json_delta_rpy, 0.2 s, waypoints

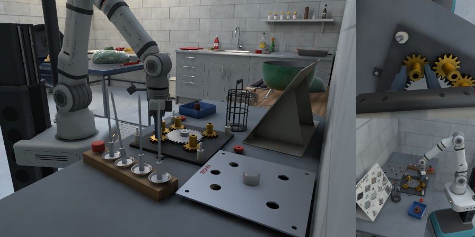R 418 -133 32, 0 0 -100, -9 100 0, 36. Base. Camera 565 -950 356, -9 94 -31, 99 10 1

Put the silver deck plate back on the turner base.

{"arm": {"position": {"x": 0.1, "y": 0.0, "z": 10.8}}}
